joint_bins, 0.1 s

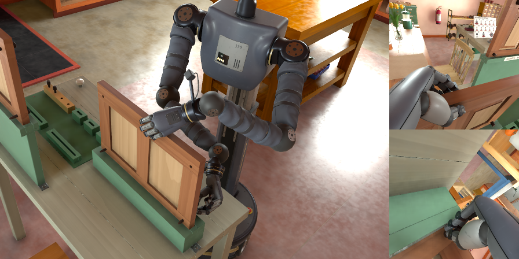R joints 49 -10 -85 63 -14 -55 -34, 607 167 103, 96 -25 -14, 13 81 -57, 0, tips 16 41 124, 23 48 125, 6 44 123, -10 43 56, -22 42 51. L joints 62 19 -41 90 69 -67 45, 595 -39 380, -19 -68 -70, -94 33 -6, 18, tips 17 -31 124, 22 -65 126, 4 -64 124, -13 -62 121, -27 -60 109. Torso joints 836. Base. Camera 1399 509 1194, -69 -33 -65, -51 86 10

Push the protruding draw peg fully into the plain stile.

129 128 128 127 129 129 128 0 128 128 128 128 128 128 128 128 128 128 128 128 128 128 128 128 128 128 128 128 128 128 9 128 128 128 128 128 128 128 128 128 128 128 128 128 128 128 128 128 128 128
